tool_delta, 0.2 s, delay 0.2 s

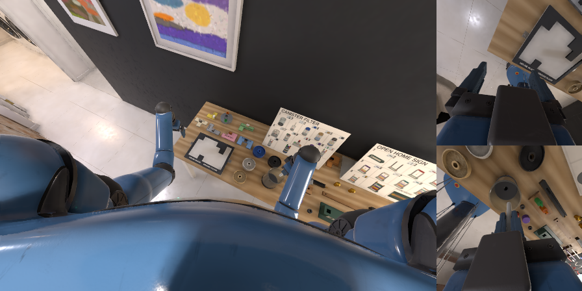R 359 749 232, 1 100 0, 88 -1 48, 12. L -264 771 479, 0 100 0, 99 0 -13, 94. Base. Camera 987, 0 89 46, 100 0 0

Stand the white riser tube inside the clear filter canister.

R511491504501501500488 L500500500 B500500500
